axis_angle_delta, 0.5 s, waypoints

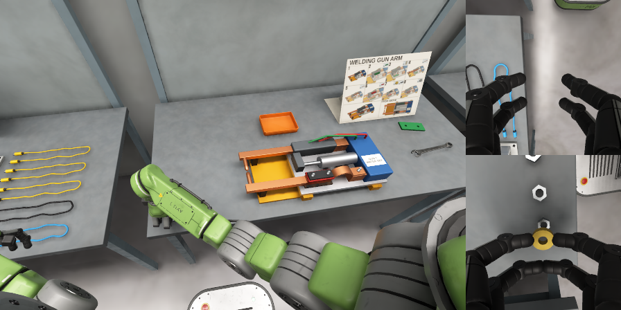R 426 185 25, 0 6 -100, -99 13 1, 19, tips 19 -18 130, 18 18 130, -18 5 128, -18 -7 128. L 303 535 183, 0 0 -100, -100 0 0, 45, tips 18 31 147, 18 -30 147, -18 -30 147, -18 30 147. Base. Head -9 54. Camera 105 -8 807, 57 -9 -81, -15 -99 0

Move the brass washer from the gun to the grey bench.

right position: -0.5 4.4 -3.7; rotation: 0.12 -0.05 0.99 7.8; gripper: 0.5; thumb: 0.0 0.3 -0.1; index: 0.0 -0.7 -0.2; middle: 0.0 -0.4 -0.2; ring: 0.0 0.3 -0.2
left position: 0.0 0.0 0.0; rotation: 0.61 -0.79 0.01 0.1; gripper: 4.5; thumb: 0.0 0.0 0.0; index: 0.0 0.0 0.0; middle: 0.0 0.0 0.0; ring: 0.0 0.0 0.0
base: 0.0 0.1 0.0
head: 0.3 0.0
